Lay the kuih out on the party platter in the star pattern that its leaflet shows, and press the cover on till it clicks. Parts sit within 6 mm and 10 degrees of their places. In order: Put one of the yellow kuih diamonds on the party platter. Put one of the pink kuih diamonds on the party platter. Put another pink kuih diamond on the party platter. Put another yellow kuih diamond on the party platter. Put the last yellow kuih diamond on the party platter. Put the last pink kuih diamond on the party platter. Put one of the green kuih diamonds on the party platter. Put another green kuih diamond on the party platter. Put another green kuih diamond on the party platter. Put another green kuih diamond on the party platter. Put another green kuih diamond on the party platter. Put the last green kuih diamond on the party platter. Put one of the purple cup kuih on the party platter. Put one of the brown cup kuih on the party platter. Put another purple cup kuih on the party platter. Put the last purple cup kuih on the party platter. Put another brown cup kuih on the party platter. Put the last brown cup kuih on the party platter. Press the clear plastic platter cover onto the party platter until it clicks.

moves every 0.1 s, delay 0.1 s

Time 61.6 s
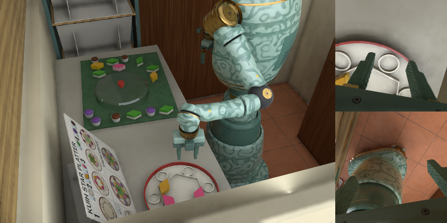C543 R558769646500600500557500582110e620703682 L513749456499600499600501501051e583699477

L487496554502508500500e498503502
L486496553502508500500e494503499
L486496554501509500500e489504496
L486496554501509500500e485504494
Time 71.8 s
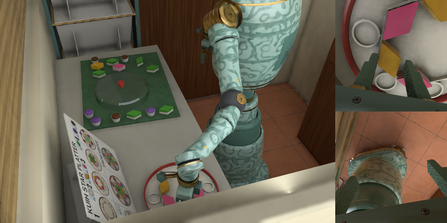C543 R558769646500600500557500582110e620703682 L509754405499600499530501595050e555694462

L476493542
L473494546
L472495547
L472495547
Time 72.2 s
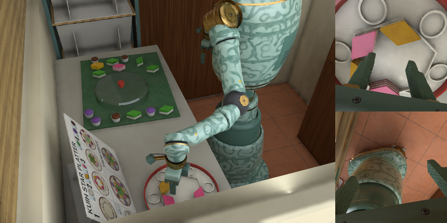C543 R558769646500600500557500582110e620703682 L498751424499600499530501595050e559699466

L472495547e496507505
L473495548e492506503
L473496548501499500500e490504501
L472496547e486501499
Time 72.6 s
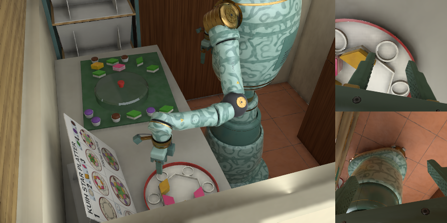C543 R558769646500600500557500582110e620703682 L488749442499600499530501595050e556701468

L472495547e483500498
L472495547e480499497
L472495547e476499497
L473495547e473498498
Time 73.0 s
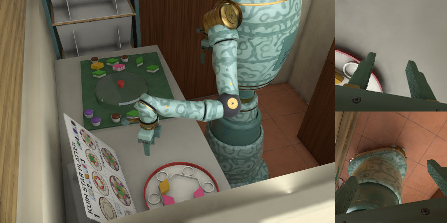C543 R558769646500600500557500582110e620703682 L477747462499600499529501596050e548701467

L473495547e470497499
L472496547501499500500e467496500
L472496547e464496502
L472496547e462496505
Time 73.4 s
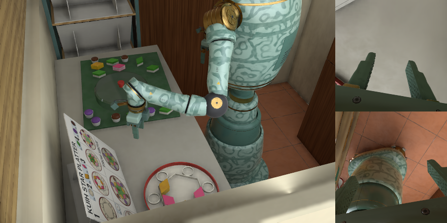C543 R558769646500600500557500582110e620703682 L465745482499600499528501596050e534699467

L473496547e460495508
L473496547e459495511
L472496548e459496516
L472496547e460498522
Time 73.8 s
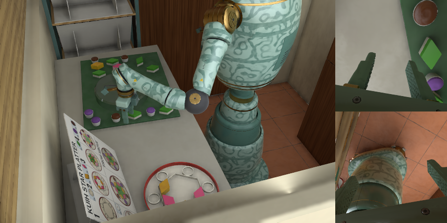C543 R558769646500600500557500582110e620703682 L454744503500600499528501596050e516697472

L472497547e462501527
L472498547e464504533
L472498548e467506539
L472498548e470507544
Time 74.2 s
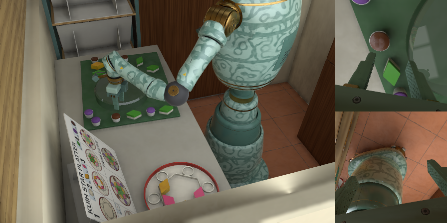C543 R558769646500600500557500582110e620703682 L442743523500600499528501596050e500698486

L473499548e473506547
L473501547e475503550
L473502547e478500551
L474503546
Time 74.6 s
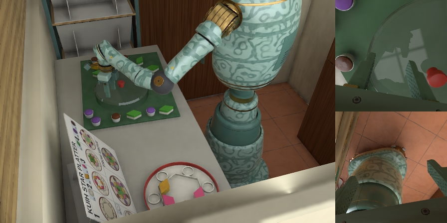C543 R558769646500600500557500582110e620703682 L429743545500600499527501596050e490700508

L476504542
L482505531
L488505520
L494503509
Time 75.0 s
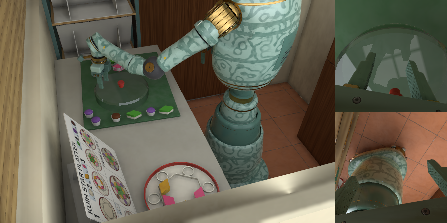C543 R558769646500600500557500582110e620703682 L421746559500600499527501596050e484696524

hold
hold
hold
B501499500
